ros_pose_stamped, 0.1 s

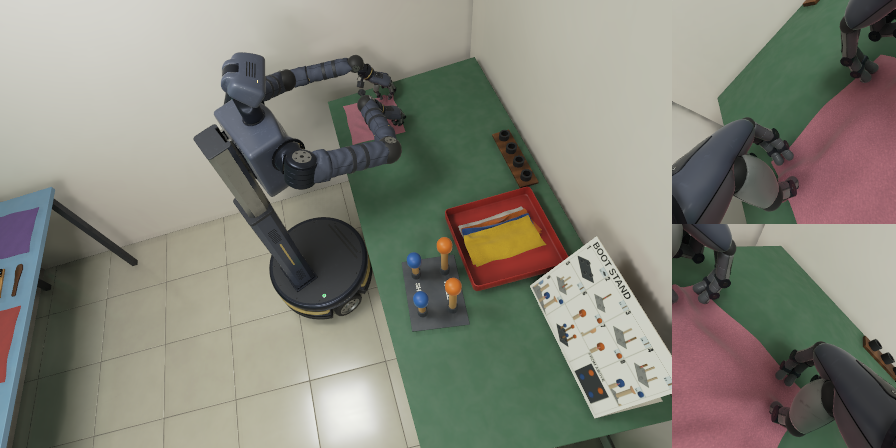R 585 2 22, 0 -1 -100, 98 -22 0, 28, tips 15 29 123, 24 72 125, 7 72 125, -10 40 66, -21 39 60. L 665 164 22, 0 0 -100, -80 60 0, 21, tips 16 -30 123, 23 -65 125, 6 -67 124, -10 -40 61, -21 -39 55. Base. Camera -144 -1153 1489, 14 52 -84, 80 -56 -21
right_pose: {position: {x: 0.5854, y: 0.0025, z: 0.0218}, orientation: {x: 0.780, y: 0.626, z: -0.002, w: 0.002}}
right_gripper: {position: 0.0281}
right_thumb: {thumb_x: 0.0148, thumb_y: 0.0289, thumb_z: 0.1231}
right_index: {index_x: 0.0244, index_y: 0.0723, index_z: 0.1253}
right_middle: {middle_x: 0.0070, middle_y: 0.0717, middle_z: 0.1251}
right_ring: {ring_x: -0.0100, ring_y: 0.0401, ring_z: 0.0659}
right_little: {little_x: -0.0210, little_y: 0.0388, little_z: 0.0598}
left_pose: {position: {x: 0.6651, y: 0.1642, z: 0.0223}, orientation: {x: -0.449, y: 0.894, z: 0.001, w: 0.001}}
left_gripper: {position: 0.0209}
left_thumb: {thumb_x: 0.0156, thumb_y: -0.0300, thumb_z: 0.1234}
left_index: {index_x: 0.0234, index_y: -0.0651, index_z: 0.1249}
left_middle: {middle_x: 0.0060, middle_y: -0.0667, middle_z: 0.1241}
left_ring: {ring_x: -0.0096, ring_y: -0.0403, ring_z: 0.0612}
left_little: {little_x: -0.0206, little_y: -0.0394, little_z: 0.0551}
base: {forward: 0.0000, left: 0.0000, turn_left: 0.000}

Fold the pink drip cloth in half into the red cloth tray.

right_pose: {position: {x: 0.5780, y: 0.0054, z: 0.0346}, orientation: {x: 0.780, y: 0.626, z: -0.002, w: 0.003}}
right_gripper: {position: 0.0309}
right_thumb: {thumb_x: 0.0148, thumb_y: 0.0239, thumb_z: 0.1242}
right_index: {index_x: 0.0234, index_y: 0.0719, index_z: 0.1253}
right_middle: {middle_x: 0.0060, middle_y: 0.0713, middle_z: 0.1251}
right_ring: {ring_x: -0.0100, ring_y: 0.0402, ring_z: 0.0660}
right_little: {little_x: -0.0206, little_y: 0.0387, little_z: 0.0598}
left_pose: {position: {x: 0.6550, y: 0.1688, z: 0.0351}, orientation: {x: -0.449, y: 0.894, z: 0.000, w: 0.002}}
left_gripper: {position: 0.0326}
left_thumb: {thumb_x: 0.0146, thumb_y: -0.0232, thumb_z: 0.1244}
left_index: {index_x: 0.0235, index_y: -0.0712, index_z: 0.1249}
left_middle: {middle_x: 0.0060, middle_y: -0.0709, middle_z: 0.1249}
left_ring: {ring_x: -0.0096, ring_y: -0.0394, ring_z: 0.0650}
left_little: {little_x: -0.0207, little_y: -0.0382, little_z: 0.0586}
